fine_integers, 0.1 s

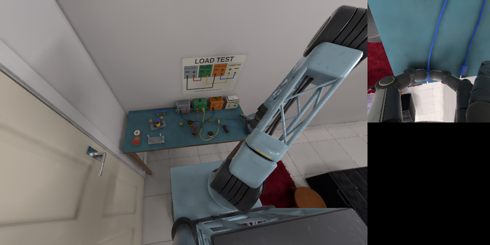R 452 -379 808, 12 -2 -99, 98 -16 12, 4, tips 0 -16 158, 30 123 159, 0 11 159, -30 102 174. Camera 12 194 1664, 55 -8 -83, -15 -99 0
45164,-37877,80821,23246,19756,1226,393,0,-1588,15773,3034,12255,15898,0,1135,15945,-3034,10171,17413

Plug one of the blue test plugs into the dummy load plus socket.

45242,-37786,83631,22422,20627,1344,0,0,-171,14896,3034,12461,15723,0,-1048,14469,-3034,10838,16925
